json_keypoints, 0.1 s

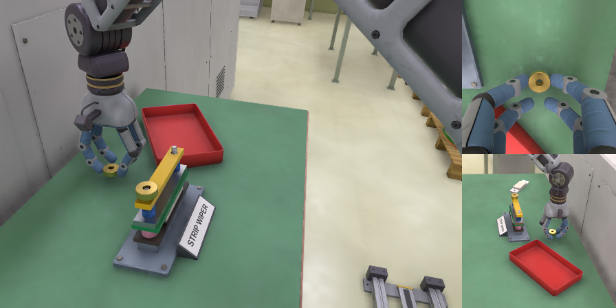R 879 -341 32, 0 2 -100, 100 0 0, 26, tips 19 -20 147, 18 22 147, -18 15 145, -18 -15 145. Base. Camera 578 184 433, 12 -83 -54, -98 -19 6
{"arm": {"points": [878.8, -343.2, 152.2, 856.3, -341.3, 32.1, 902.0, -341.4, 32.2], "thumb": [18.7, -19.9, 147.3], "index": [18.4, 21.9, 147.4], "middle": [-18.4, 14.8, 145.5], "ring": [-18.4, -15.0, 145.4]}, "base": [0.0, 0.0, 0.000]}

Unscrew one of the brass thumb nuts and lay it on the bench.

{"arm": {"points": [878.5, -343.0, 135.1, 864.0, -341.3, 15.1, 894.5, -341.4, 15.2], "thumb": [18.7, -14.8, 145.9], "index": [18.4, 14.9, 145.4], "middle": [-18.4, 15.2, 145.6], "ring": [-18.4, -15.4, 145.6]}}
